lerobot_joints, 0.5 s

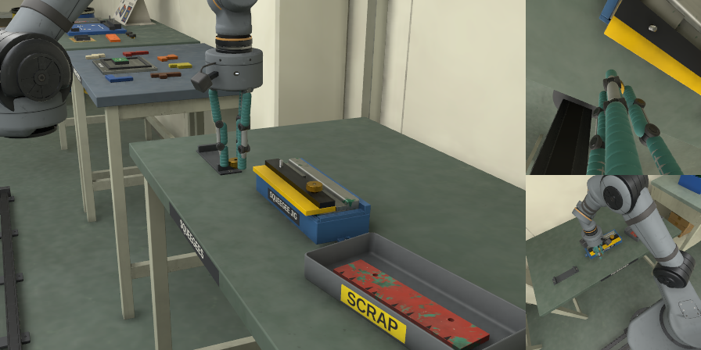R joints 21 -44 34 99 -14 54 -65, 560 92 94, 0 0 -100, 96 -28 0, 25. Torso joints 780. Base. Camera 181 -938 467, 36 86 -35, 92 -39 0
{"j1.pos": 21.1, "j2.pos": -43.9, "j3.pos": 34.3, "j4.pos": 99.4, "j5.pos": -14.2, "j6.pos": 54.0, "j7.pos": -65.1, "grip.pos": 20, "t1.pos": 779.7, "forward.pos": 0.0, "left.pos": 0.0, "turn_left.pos": 0.0}

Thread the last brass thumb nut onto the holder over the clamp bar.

{"j1.pos": 16.7, "j2.pos": -35.7, "j3.pos": 43.4, "j4.pos": 76.0, "j5.pos": -19.7, "j6.pos": 71.1, "j7.pos": -136.3, "grip.pos": 13, "t1.pos": 779.7, "forward.pos": 0.0, "left.pos": -0.1, "turn_left.pos": 0.0}
